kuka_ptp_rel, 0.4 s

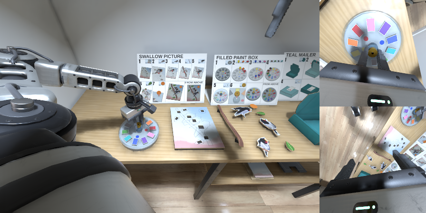R joints 147 -4 -121 60 -26 98 -129, 402 29 475, 0 0 -100, 0 100 0, 110. L joints 64 91 -86 121 -101 71 -58, 304 393 74, 0 0 -100, -100 0 0, 25. Torso joints 430. Base. Head 44 41. Camera 101 58 512, 54 52 -66, 70 -72 0

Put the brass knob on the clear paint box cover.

L: PTP_REL {A1 -2.39, A2 0.23, A3 2.24, A4 0.11, A5 0.19, A6 -0.17, A7 -51.19}
L: GRIP(21.1)
